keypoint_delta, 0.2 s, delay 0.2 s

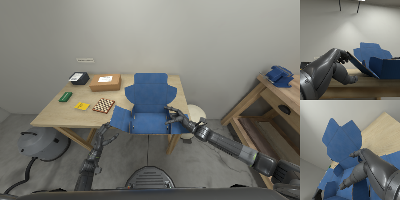R 101 526 349, -100 5 6, 7 4 100, 96, tips 15 -12 123, 23 101 126, 9 107 125, -10 40 66, -22 39 60. L -220 582 276, 66 19 73, 26 85 -46, 60, tips 15 -9 125, 21 -84 125, 4 -85 125, -12 -85 122, -27 -87 109. Base. Head -1 48. Camera 1481, 0 74 67, 100 0 0

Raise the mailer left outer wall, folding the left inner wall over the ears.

R495509480500496499500505499t500500500i500504498m496499501r500500500l501500499 L500500500501504498499496502t500500500i500500501m500500500r500500500
